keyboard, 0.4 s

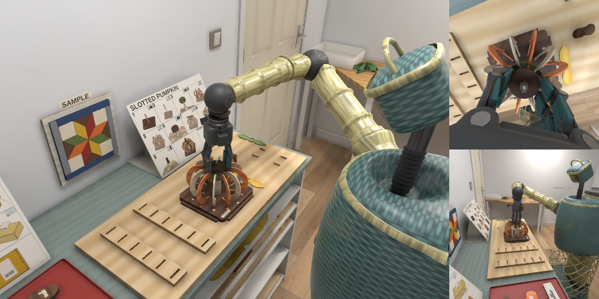R -13 640 907, -1 100 0, 94 1 34, 55. Camera 803, 1 54 84, 100 -2 0

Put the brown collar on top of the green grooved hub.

> z15
